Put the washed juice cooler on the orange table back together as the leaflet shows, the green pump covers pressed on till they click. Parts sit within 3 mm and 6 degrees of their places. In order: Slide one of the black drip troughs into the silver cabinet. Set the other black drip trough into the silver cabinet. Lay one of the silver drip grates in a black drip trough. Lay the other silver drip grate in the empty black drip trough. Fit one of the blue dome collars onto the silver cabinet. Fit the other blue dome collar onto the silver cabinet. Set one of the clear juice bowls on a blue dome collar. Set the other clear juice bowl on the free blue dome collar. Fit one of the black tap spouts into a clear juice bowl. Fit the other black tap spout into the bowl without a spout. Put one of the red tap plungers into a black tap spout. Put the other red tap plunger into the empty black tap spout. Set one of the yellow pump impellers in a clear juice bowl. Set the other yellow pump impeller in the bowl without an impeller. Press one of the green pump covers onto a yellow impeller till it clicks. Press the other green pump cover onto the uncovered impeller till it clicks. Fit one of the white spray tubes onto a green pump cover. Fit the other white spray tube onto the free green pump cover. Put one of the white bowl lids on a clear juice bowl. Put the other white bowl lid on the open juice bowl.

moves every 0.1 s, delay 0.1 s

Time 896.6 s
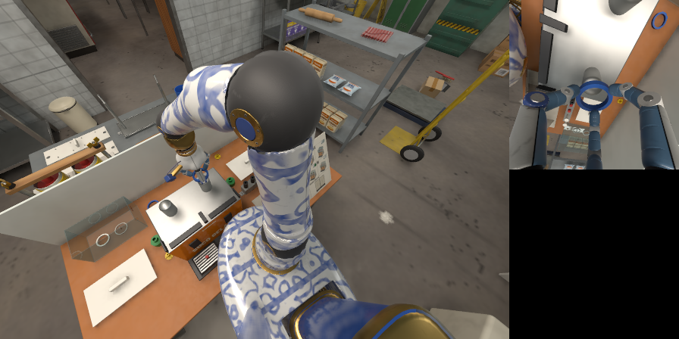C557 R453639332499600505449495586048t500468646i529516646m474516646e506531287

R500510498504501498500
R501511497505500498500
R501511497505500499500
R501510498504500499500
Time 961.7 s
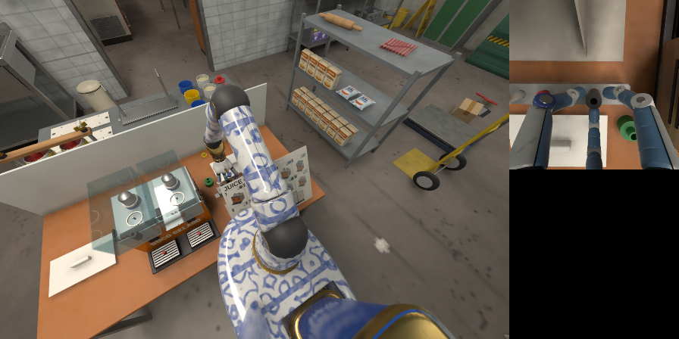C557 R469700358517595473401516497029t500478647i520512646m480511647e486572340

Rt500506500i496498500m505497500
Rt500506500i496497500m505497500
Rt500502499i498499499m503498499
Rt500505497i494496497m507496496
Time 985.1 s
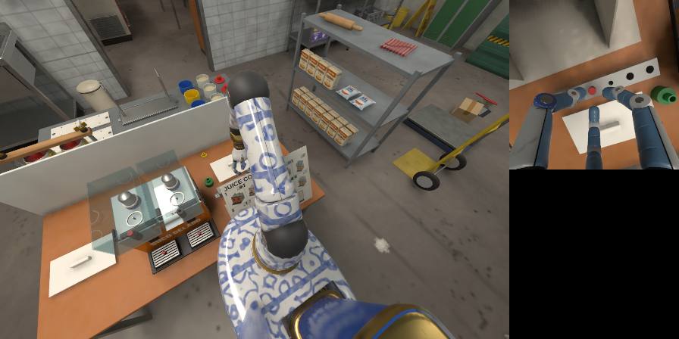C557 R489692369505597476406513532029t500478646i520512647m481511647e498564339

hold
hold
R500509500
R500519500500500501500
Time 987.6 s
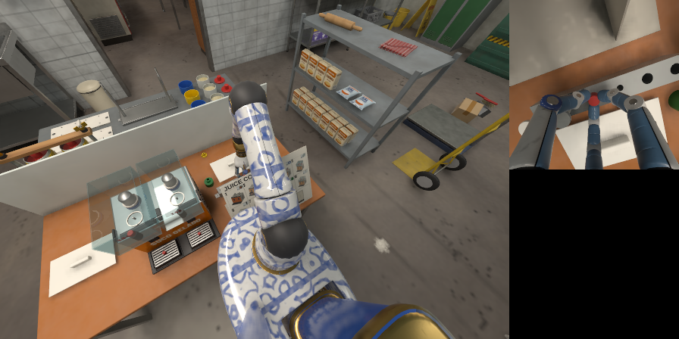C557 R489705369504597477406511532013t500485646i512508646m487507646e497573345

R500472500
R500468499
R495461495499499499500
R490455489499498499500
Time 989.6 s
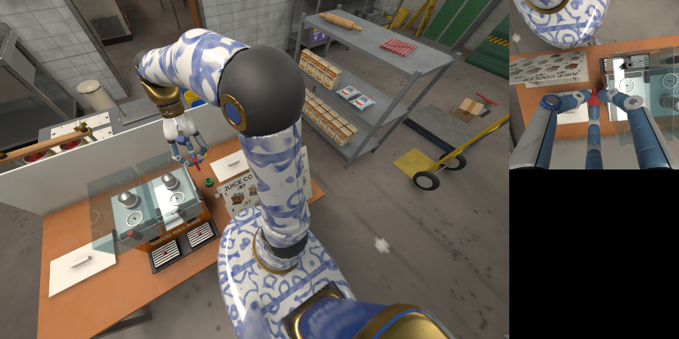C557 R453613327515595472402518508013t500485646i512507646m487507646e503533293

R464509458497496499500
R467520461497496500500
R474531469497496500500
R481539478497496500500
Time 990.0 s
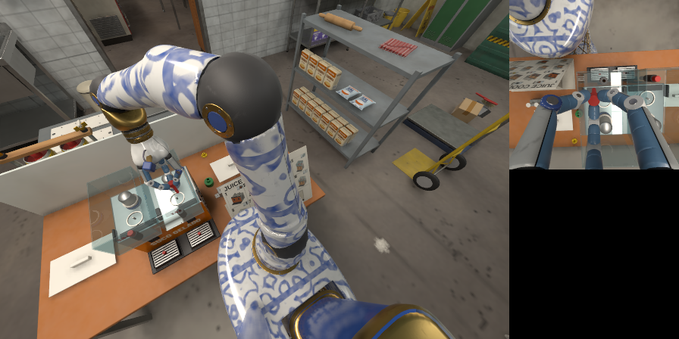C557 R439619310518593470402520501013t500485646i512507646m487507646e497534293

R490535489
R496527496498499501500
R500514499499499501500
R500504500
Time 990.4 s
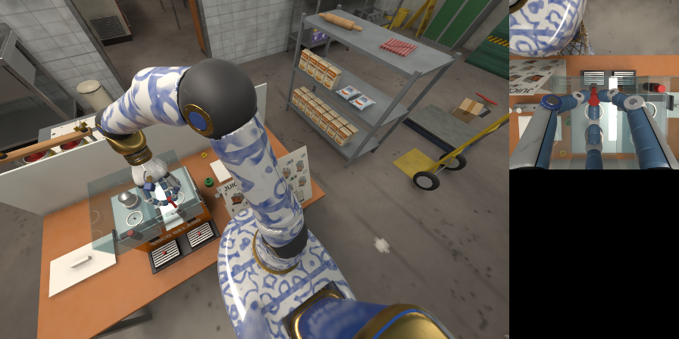C557 R435633305520592467402520497013t500485646i512507646m487507646e490538297

R500500500
hold
hold
hold
R501505500
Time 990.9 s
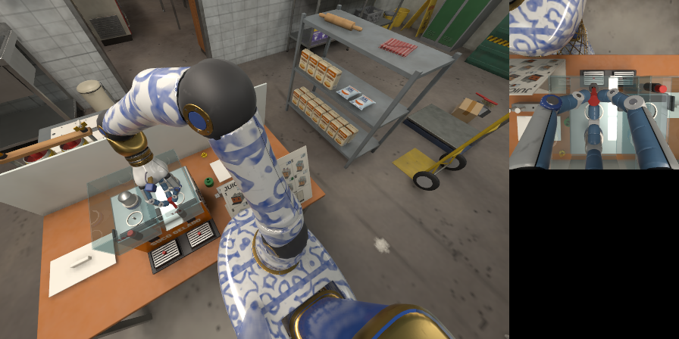C557 R435633305520593468402520497013t500485646i512507646m487507646e490538297

R501511500
R500513500500500501500
R501512499
R501509499
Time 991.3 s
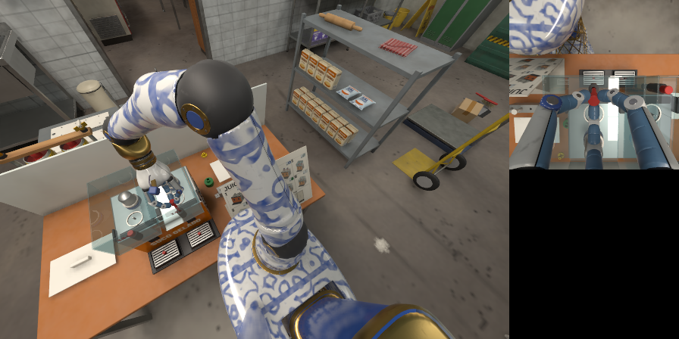C557 R435638305519593467402519497013t500485646i512507646m487507646e489539298

R500505500
R500503500
R500502500t500507497m510494494e497501498
R500501501e497501498
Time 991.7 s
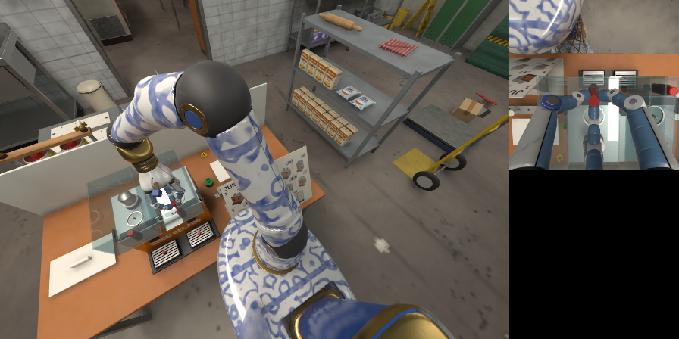C557 R436640305519593467402519497013t500485646i512507646m487507646e488539299

R499501502
R499500502
R499500501
R501500499503501502500
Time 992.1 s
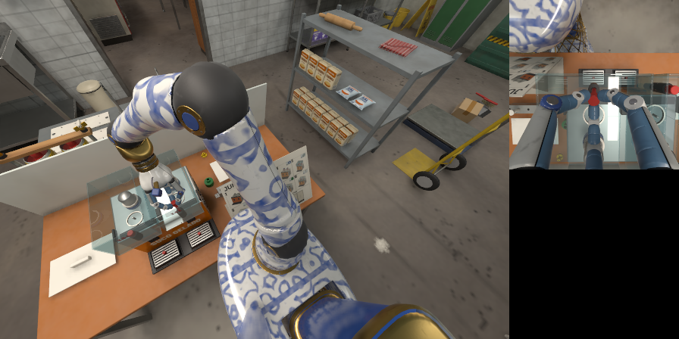C557 R435640306519593467402519497013t500485646i512507646m487507646e487539298

R502501496507500504500
R504500494508500505500
R503501494508500505500
R502505497505500503500
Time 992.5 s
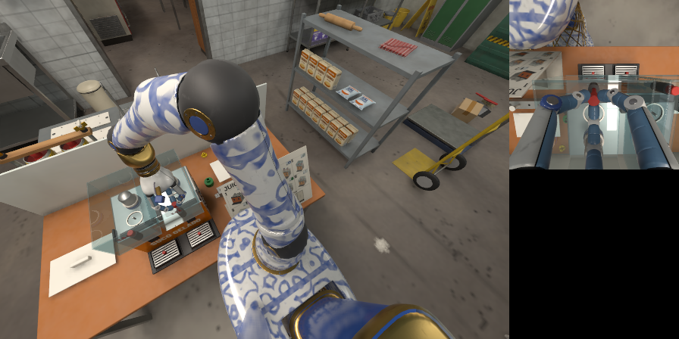C557 R436641304513596476401513499013t500485646i512507646m487507646e491537295

R502509498502500501500
R501511499501500501500
R501511499501500501500
R501511499501500500500
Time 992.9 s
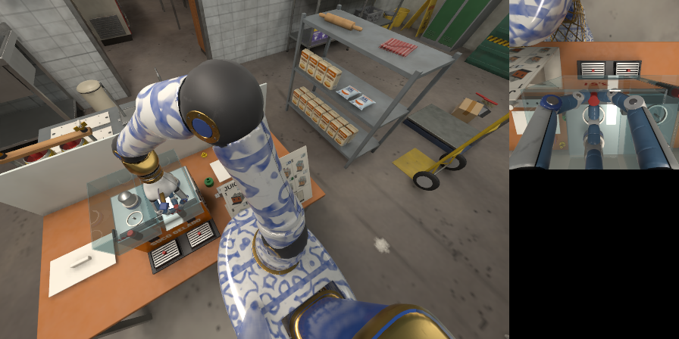C557 R436645303511597480401511499013t500485646i512507646m487507646e492536293

R501511500501500500500
R500506500
hold
hold
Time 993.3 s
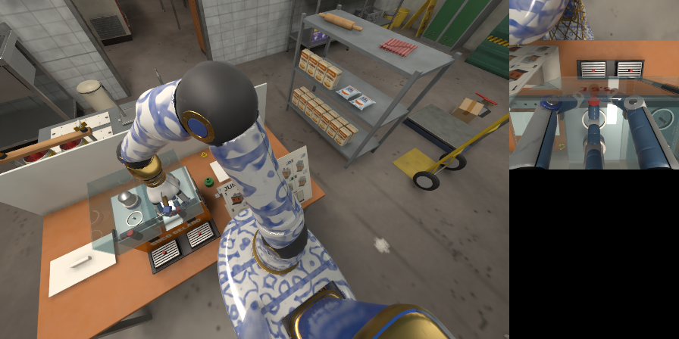C557 R437648303511598481401511499013t500485646i512507646m487507646e490537294

Rt500506497i493496496m507496496
Rt500502499i498498499m502498499
Rt500499500i501500500m499500500
Rt500499500i501501500m499501500
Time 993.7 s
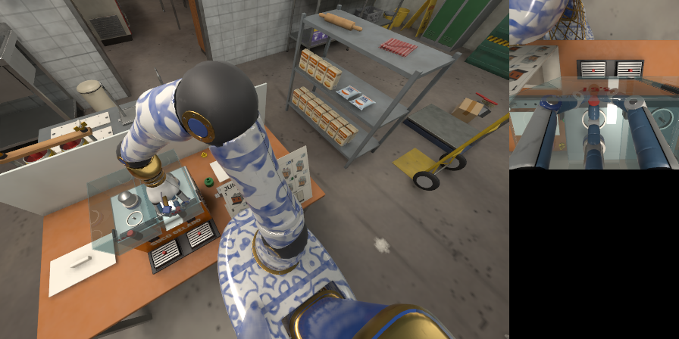C557 R437648303511598481401511499014t500484646i513507646m487507646e490537294

Rt500498500i502501500m499501500
Rt500498500i502501500m498501500
Rt500497500i502501500m498501500
Ri503501500m498501500
Ri502501500m498501500
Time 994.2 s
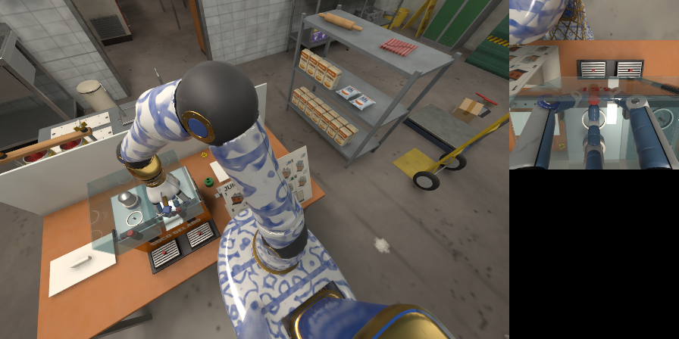C557 R437648303511598481401511499021t500481646i516509646m484509646e490537294

Rt500499500i502501500m498501500
hold
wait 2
R500489500
R500476500
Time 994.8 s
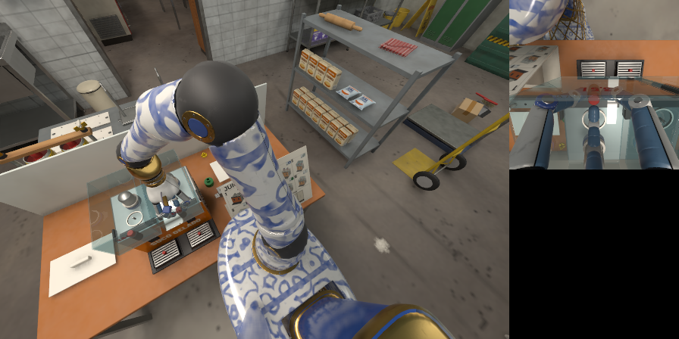C557 R437648303511598481401511499025t500479646i518510646m482510646e490537293

R498467500501501500500
R495463501503503500500
R486458502505507499500
R478457503507511498500
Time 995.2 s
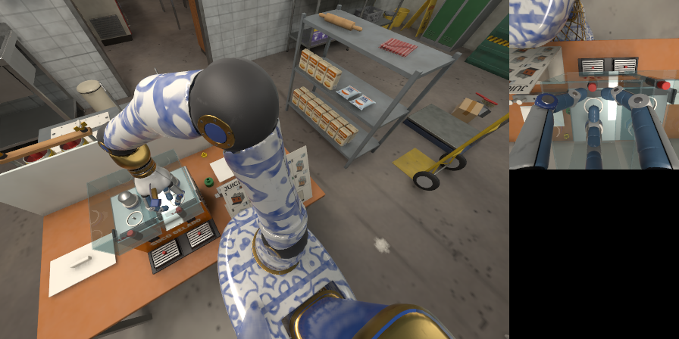C557 R435633304510598484401510503025t500479646i518510646m482510646e496534289

R475470504506510498500
R478485503505507499500
R487495502503504500500
R496499501
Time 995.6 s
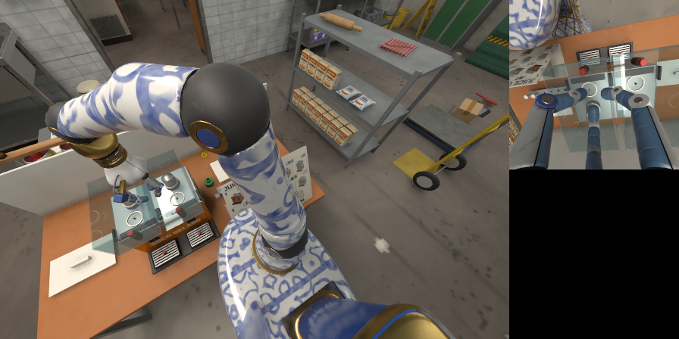C557 R425622305510599491402512517025t500479646i518510646m482510646e493535288

hold
R500500500
hold
B501505500
B503514500
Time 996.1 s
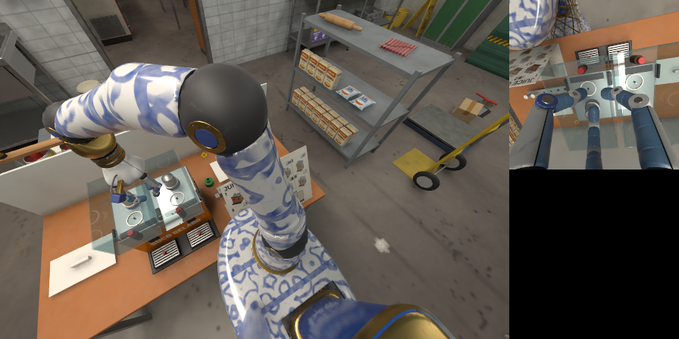C557 R425622306510599492402511517025t500479646i518510646m482510646e493535288

B504523501
B505531501
B507539501
B508545501
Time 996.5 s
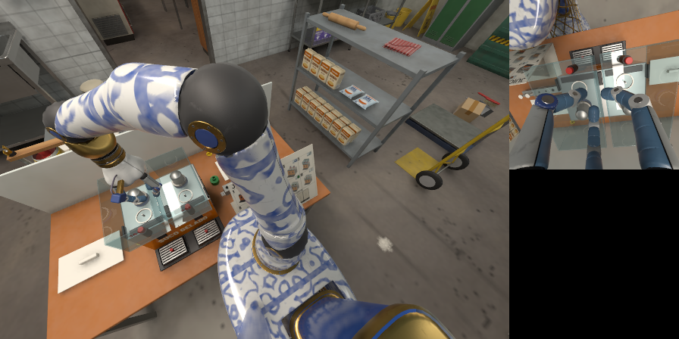C557 R424622306510599492402511517025t500479646i518510646m482510646e492535288

B509547501
B509549501
B509548501
B508545501
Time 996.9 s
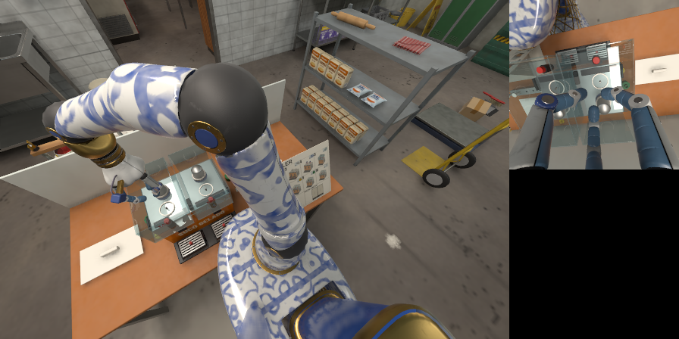C557 R424622306510599492402511517025t500479646i518510646m482510646e492535288

B507540501
B506533500
B505525500
R501499501 B503516501
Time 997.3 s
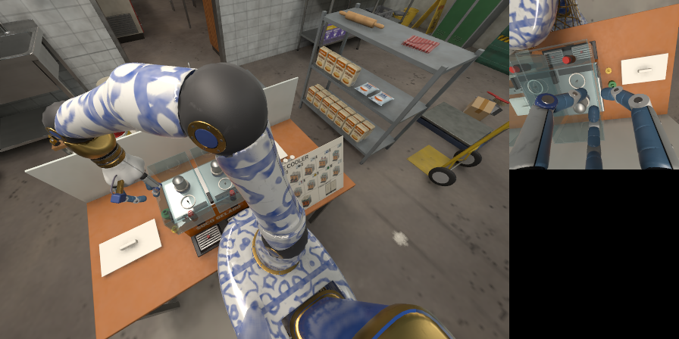C557 R425622306510599492402511517025t500479646i518510646m482510646e493535289

hold
hold
hold
hold
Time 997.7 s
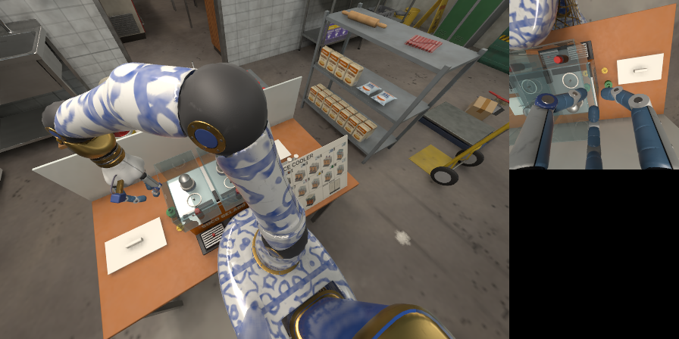C557 R424621306510599492402511517025t500479646i518510646m482510646e492535288

hold
hold
hold
hold
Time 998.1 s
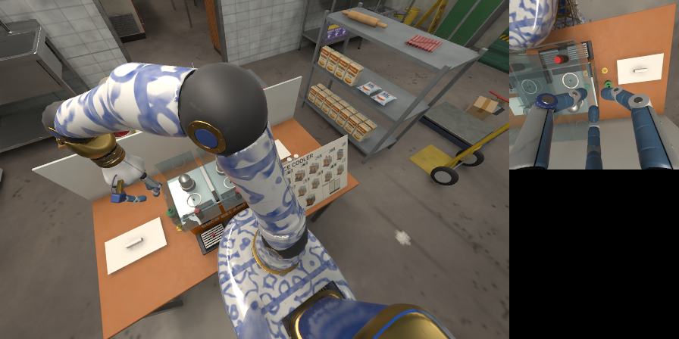C557 R424621306510599492402511517025t500479646i518510646m482510646e493535288

R488504501503505500500
R476511502507510500500
R472527502507511500500
R477542502506509500500
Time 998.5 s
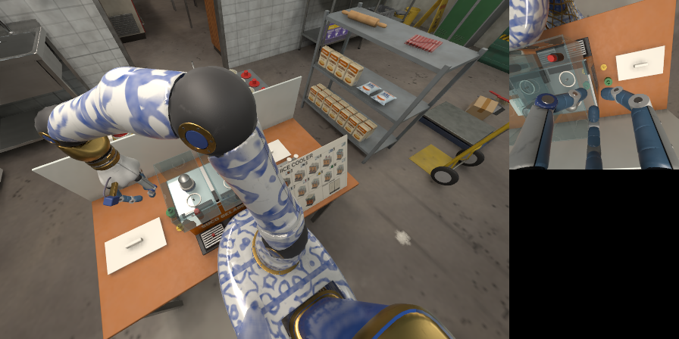C557 R419624306510599496404510525025t500479646i518510646m482510646e488537289

R486552502504506500500
R493556501502503501500
R498557501
R501556501501500501500
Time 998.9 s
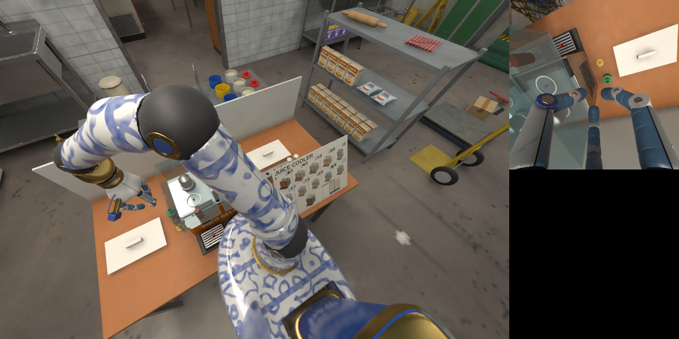C557 R412645307510599501407509535025t500479646i518510646m482510646e476543293

R501557500
R500558500
R501557500
R501557500
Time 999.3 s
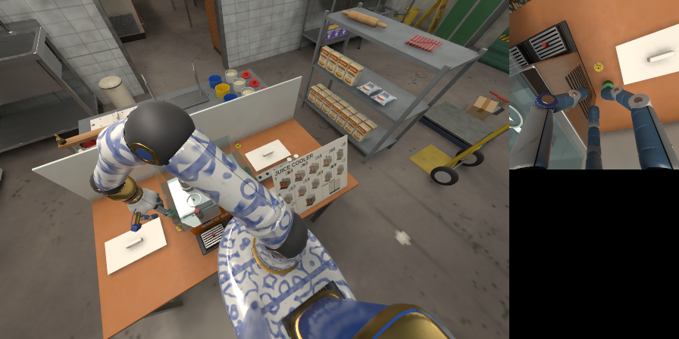C557 R412670307510599502407509535025t500479646i518510646m482510646e465553296

R501555500
R501551500
R501539501
R501526500
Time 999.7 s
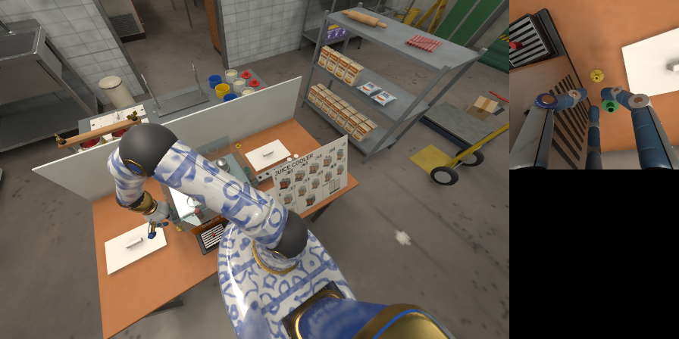C557 R413694307510599502407509535025t500479646i518510646m482510646e454566299

R500513500
R500504500
hold
hold
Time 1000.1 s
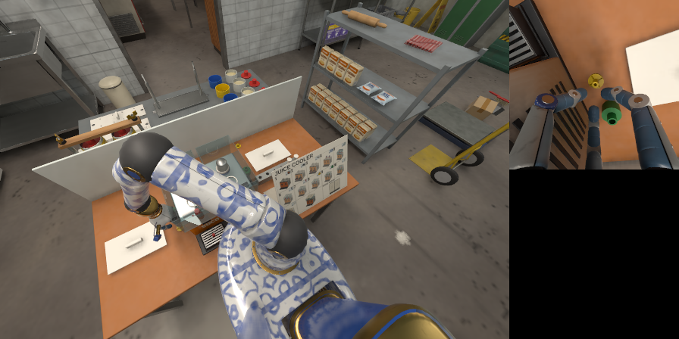C557 R413701307510600502407509535025t500479646i518510646m482510646e451571300

R501510500
R502520500
R501524500
R501523500
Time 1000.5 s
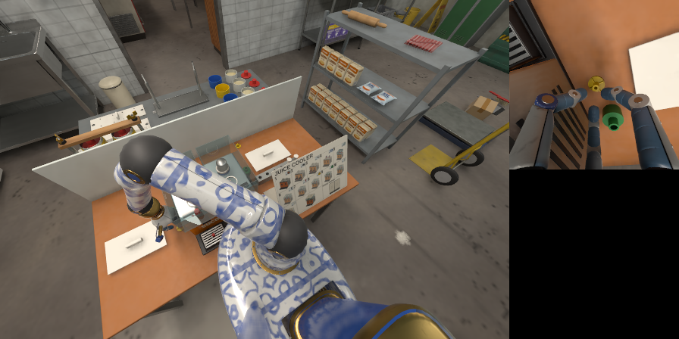C557 R413706307510600502407509534025t500479646i518510646m482510646e449574300

R501519500
R500514500
R500507500
hold
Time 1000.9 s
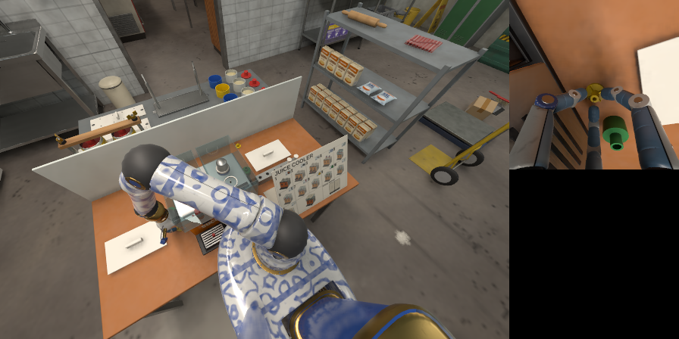C557 R413714307510599502406509534025t500479646i518510646m482510646e446580300

hold
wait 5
Rt500504500i496498500m503499500
hold
Rt500504500m503498500
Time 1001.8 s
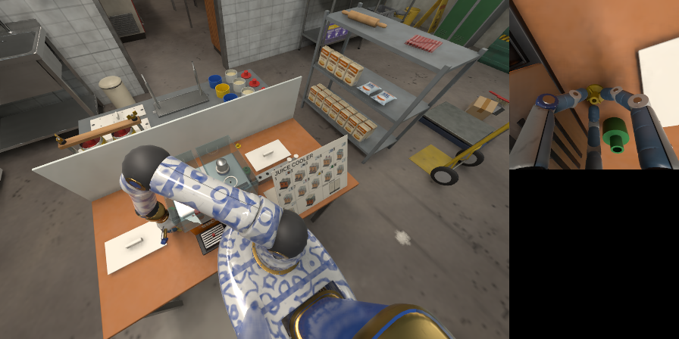C557 R413715307510600502406508534022t500481646i516509646m483509646e446581300

Rt500504500i496498500m503498500
Rt500504500i496498500m503498500
Rt500504500i496498500m503498500
Rt500501499i498499499m501500499
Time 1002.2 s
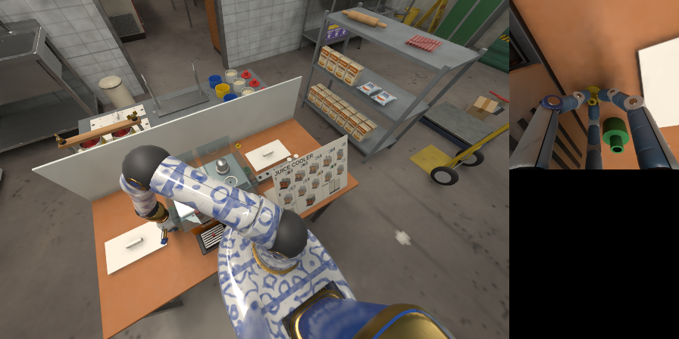C557 R413715307510600502406508534014t500486647i513508647m486508646e446581300

Rt500503498i494497497m505497497
Rt500507496i490494494m509495495
Rt500508496i489494493m511494494
R500494500t500504498i492496496m507497497
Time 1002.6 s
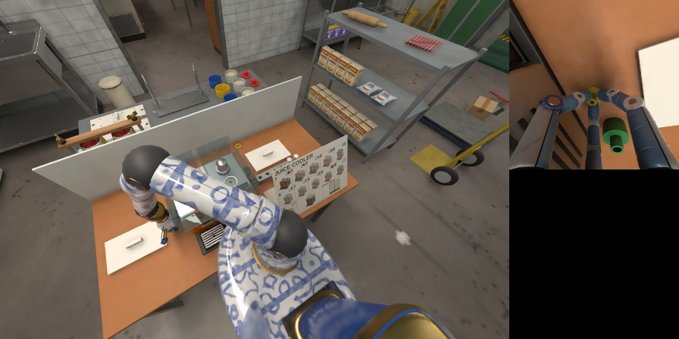C557 R413715307510600502406508534013t500487646i513507647m486507646e446581300

R499483500
R500471500
R500462500499500499500
R500454500
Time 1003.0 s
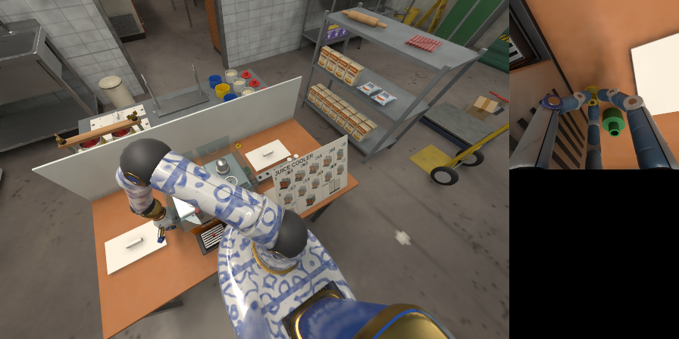C557 R413706307509600502406508534013t500487645i513507647m486507646e448575300

R499447500498500499500t500505498i490495495m509496496
R499444499t500506497i489495494m510495495
R500443500498500498500
R500442500497500498500t500506497i494497496m508494495
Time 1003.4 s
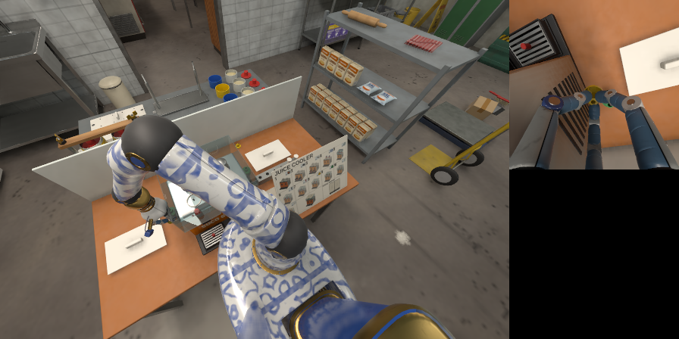C557 R413683307510600500407509534008t500488645i509505645m488507645e458561299

R500442501
R501443501497500499500i494497497
R502442501497500498500
R503442501497500498500
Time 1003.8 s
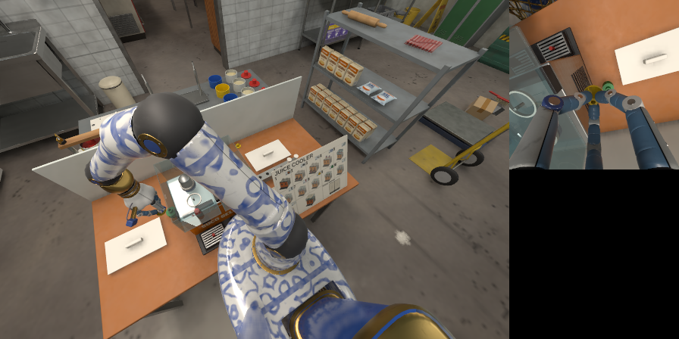C557 R413657307511599496407512534008t500488645i510505645m488507645e470549297

R505442502497500498500
R507443503
R510444504498500498500m508493496
R516446506497500498500
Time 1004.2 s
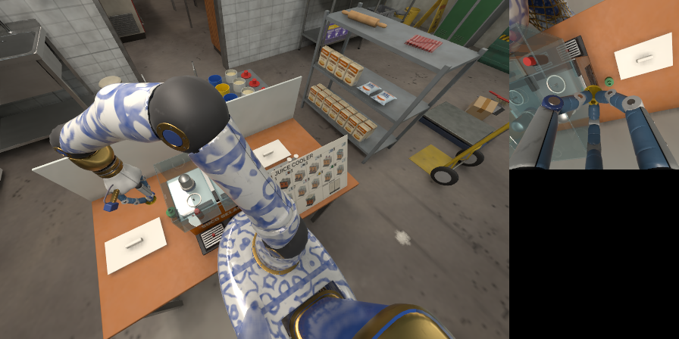C557 R416632308512599493407514534008t500488645i510505645m488507645e480541294

R523449510496500498500
R533464514497500498500
R543487518497500498500
R543513518497500498500
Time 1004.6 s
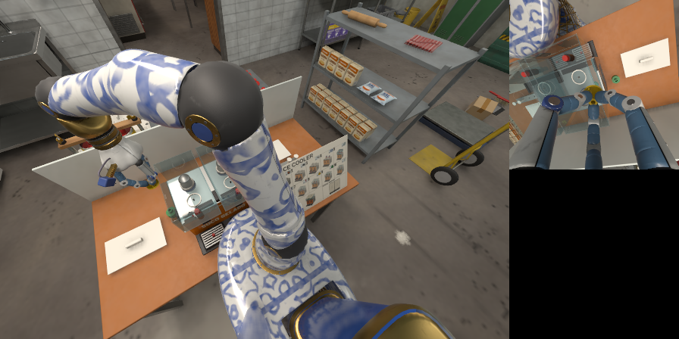C557 R428614313514598489407517533008t500488645i509505645m487506646e492536291

R535534515497500498500
R524546511498500498500i495497497m509493494
R515550507498500498500
R508543503
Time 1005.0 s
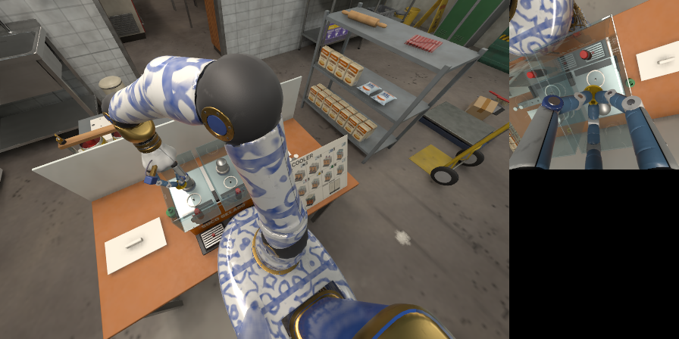C557 R442630318516597484408520533008t500488645i509505645m487506646e497534292

R503532501499501499500
R501519500
hold
Rt500505498i497499499m506494496
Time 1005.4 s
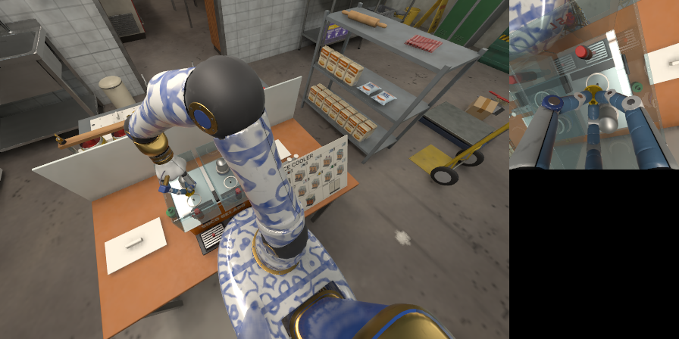C557 R443642318517597482408522533008t500488645i509505645m487506645e492537296

R500499500t500504499i499500500m505495497
Rt500504498
R500505500500500501500
R500513499501500502500i498499499
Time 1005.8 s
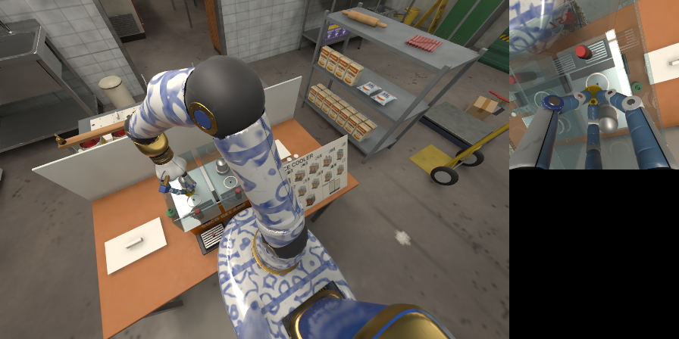C557 R443642319517597483408522533009t500487646i510505645m487506645e492537296

R500519498502500503500
R500521498502500503500
R500516499t500506498i497498498m507494496
R500509500t500507497i495497497m508493495
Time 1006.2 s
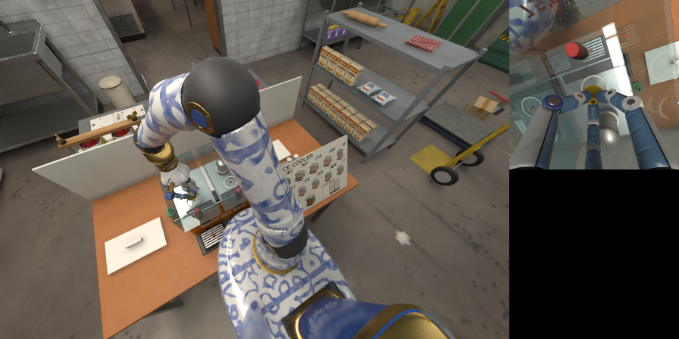C557 R443651318514598485407518533009t500487645i510505645m487506645e491538298

R500504500t500506497i497498498m507494495
R500502500t500504498i499499500m505495497
R500502500
R501501499
